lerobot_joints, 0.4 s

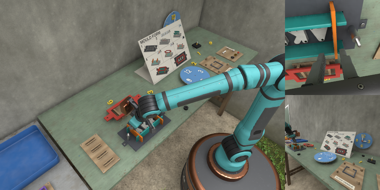R joints -54 -3 111 -19 57 54, 467 463 80, 39 6 -92, -16 99 0, 28. Camera 15 838 910, 50 -48 -72, -68 -73 1
{"j1.pos": -54.5, "j2.pos": -3.0, "j3.pos": 111.2, "j4.pos": -19.4, "j5.pos": 56.6, "j6.pos": 53.9, "grip.pos": 26}

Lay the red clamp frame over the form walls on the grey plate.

{"j1.pos": -42.7, "j2.pos": -3.5, "j3.pos": 109.7, "j4.pos": -1.5, "j5.pos": 51.6, "j6.pos": 3.0, "grip.pos": 84}
